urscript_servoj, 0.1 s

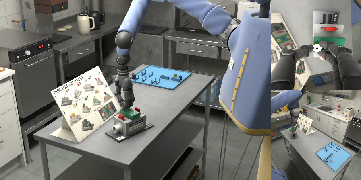R joints -51 135 31 124 -52 6 36, 623 -345 142, 1 0 -100, -52 85 -1, 12, tips 0 -17 175, 15 18 177, -15 16 177. Torso joints 821. Base. Camera 775 1456 1025, -11 -91 -40, -99 13 -2
servoj([-0.8945, 2.3608, 0.5401, 2.1627, -0.9020, 0.1075, 0.6287])
rq_move(236)
set_thumb([0.000, -0.017, 0.175])
set_index([0.015, 0.018, 0.177])
set_middle([-0.015, 0.016, 0.177])
set_torso([0.821])
set_base([0.000, 0.000, 0.0000])

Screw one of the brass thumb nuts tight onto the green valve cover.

servoj([-0.9044, 2.3474, 0.5632, 2.1630, -0.9256, 0.1060, 0.8612])
rq_move(255)
set_thumb([0.000, 0.011, 0.160])
set_index([0.015, -0.004, 0.167])
set_middle([-0.015, -0.006, 0.167])
set_base([0.000, 0.000, 0.0001])
